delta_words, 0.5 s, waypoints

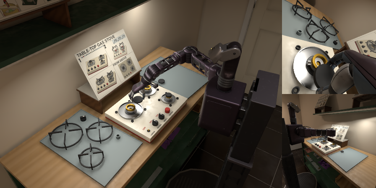R -21 951 1109, 0 100 0, -98 0 -22, 53, tips 13 6 105, 20 71 106, 5 72 105, -8 34 48, -18 34 43. Base. Camera 1873, 0 64 77, 100 0 0

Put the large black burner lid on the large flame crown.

R left 42 down 2 near 33 ccw 1 close 15t501516499i500492500m500492499r500500500l500501499 B500500500
